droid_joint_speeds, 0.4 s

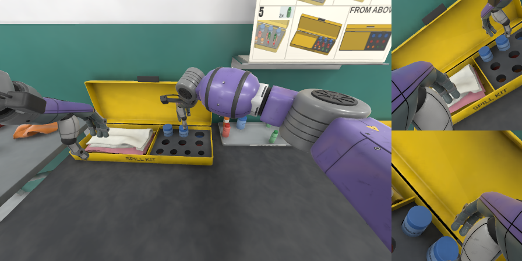R joints 122 10 -88 69 -118 65 -132, 664 54 96, 0 -1 -100, 96 27 0, 48, tips 15 16 124, 24 79 125, 6 79 125, -10 41 66. L joints 129 79 -74 136 -103 84 -124, 434 253 192, 0 0 -100, -100 1 0, 60, tips 15 -9 124, 21 -84 125, 4 -84 125, -13 -85 121. Torso joints 344. Base. Head 0 38. Camera 196 0 417, 79 0 -62, 0 -100 0

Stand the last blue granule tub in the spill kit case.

[0.04, 0.42, 0.03, 0.67, -0.13, 0.24, 0.65, 0.43, 0.000, -0.003, 0.001, 0.000, 0.003, 0.000, 0.000, 0.003, 0.001, 0.000, 0.000, 0.000, 0.00, 0.00, 0.00, 0.00, 0.00, 0.00, 0.00, 0.37, 0.000, 0.000, 0.000, 0.000, 0.000, 0.000, 0.000, 0.000, 0.000, 0.000, 0.000, 0.000, 0.000, 0.000, 0.000, 0.000, 0.00, 0.00]
